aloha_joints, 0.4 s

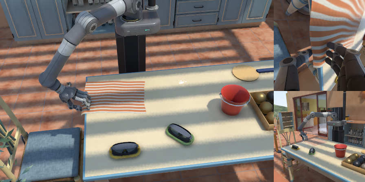R joints 42 80 -18 61 -104 -94 49, 498 -353 4, 10 63 -77, 11 76 64, 44, tips 0 -35 176, 30 32 178, 0 33 178, -30 32 178. Torso joints 829. Camera 1703 -139 1203, -73 7 -68, 12 99 -2
[0.739, 1.401, -0.318, 1.070, -1.820, -1.632, 0.856, 0.29, 0.000, -0.035, 0.176, 0.030, 0.032, 0.178, 0.000, 0.033, 0.178, -0.030, 0.032, 0.178, 0.829]

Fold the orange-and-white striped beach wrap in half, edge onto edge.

[0.718, 1.363, -0.339, 1.118, -1.826, -1.598, 0.832, 0.29, 0.000, -0.035, 0.176, 0.030, 0.032, 0.178, 0.000, 0.032, 0.178, -0.030, 0.032, 0.178, 0.829]
